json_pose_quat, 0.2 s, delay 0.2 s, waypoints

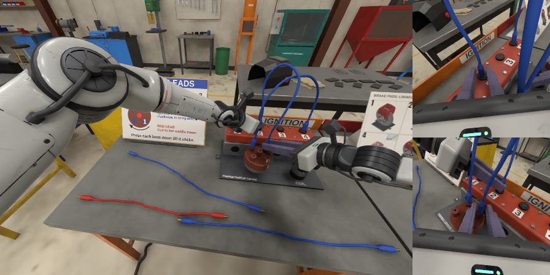R 543 -223 139, 73 48 -49, 55 -83 0, 26. L 653 -209 157, 54 -68 -49, -78 -62 0, 26. Base. Camera 155 1 505, 76 1 -65, 1 -100 0
{"right": {"position": [0.543, -0.223, 0.139], "rotation": [0.147, -0.826, -0.249, -0.484], "gripper": 0.026}, "left": {"position": [0.653, -0.209, 0.157], "rotation": [0.217, 0.778, -0.377, 0.453], "gripper": 0.026}, "base": [0.000, 0.000, 0.000]}

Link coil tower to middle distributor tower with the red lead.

{"right": {"position": [0.533, -0.228, 0.144], "rotation": [0.149, -0.828, -0.252, -0.478]}, "left": {"position": [0.648, -0.199, 0.162], "rotation": [0.217, 0.780, -0.376, 0.451]}}
